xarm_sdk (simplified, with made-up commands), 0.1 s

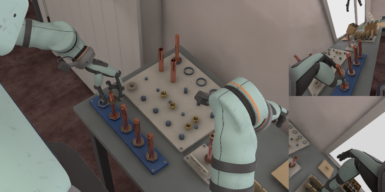R 449 -130 269, 0 0 -100, 100 0 0, 81, tips 13 -10 103, 18 89 104, 3 90 105. L 349 258 80, -21 -46 -86, -86 50 -5, 14, tips 14 -20 104, 13 -57 105, 5 -37 58. Base. Camera 2 -404 998, 35 52 -78, 80 -61 -4
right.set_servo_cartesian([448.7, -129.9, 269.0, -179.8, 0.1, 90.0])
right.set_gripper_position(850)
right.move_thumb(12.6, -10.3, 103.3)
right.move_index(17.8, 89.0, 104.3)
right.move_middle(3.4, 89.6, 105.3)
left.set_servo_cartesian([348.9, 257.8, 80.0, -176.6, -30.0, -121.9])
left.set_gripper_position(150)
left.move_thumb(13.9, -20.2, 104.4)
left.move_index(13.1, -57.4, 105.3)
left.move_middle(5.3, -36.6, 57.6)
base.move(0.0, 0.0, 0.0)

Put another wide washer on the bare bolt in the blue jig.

right.set_servo_cartesian([448.5, -129.8, 269.1, -179.9, 0.1, 90.0])
left.set_servo_cartesian([348.0, 258.0, 51.3, -176.7, -29.9, -121.8])
left.set_gripper_position(0)
left.move_thumb(13.6, -24.9, 103.6)
left.move_index(12.9, -53.3, 105.1)
left.move_middle(5.3, -36.6, 57.5)
